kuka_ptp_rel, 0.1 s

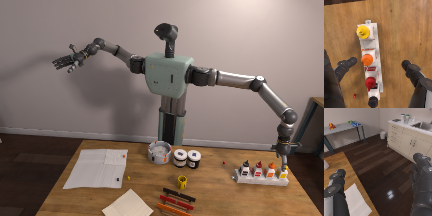R joints 87 125 -57 134 -47 -9 -155, 437 -556 609, 92 -22 -34, -22 -97 3, 126, tips 0 -75 145, 23 74 147, 0 74 147, -23 74 147. L joints 87 105 -103 74 -72 -7 -110, 204 806 203, -8 21 -97, 98 19 -4, 88, tips 0 57 145, 23 -98 133, 0 -49 146, -23 -103 129. Torso joints 830. Base. Camera 1277 462 1007, -81 -33 -49, -40 92 5

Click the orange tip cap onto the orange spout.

R: PTP_REL {A1 -0.02, A2 -0.03, A3 -0.03, A4 0.00, A5 0.01, A6 -0.05, A7 0.00}
L: PTP_REL {A1 0.76, A2 0.52, A3 -0.54, A4 6.83, A5 0.80, A6 -5.45, A7 2.99}
L: GRIP(69.7)
L: SET_thumb({thumb_x 0.0, thumb_y -2.1, thumb_z 0.1})
L: SET_middle({middle_x 0.0, middle_y 3.9, middle_z -0.3})
